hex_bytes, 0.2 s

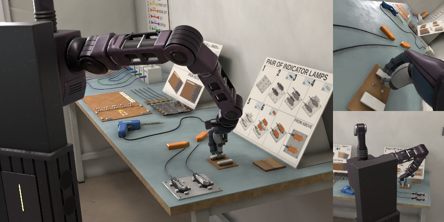R 119 592 1605, 0 100 0, -34 0 94, 11, tips 13 26 104, 20 49 106, 5 49 105, -8 34 54, -18 33 49. Base. Camera 615, -2 26 96, 100 7 0

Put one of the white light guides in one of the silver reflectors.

8147E27398077EE7E2FFF8008147F87FD7F17FE8008008008008007F4800800800800800800
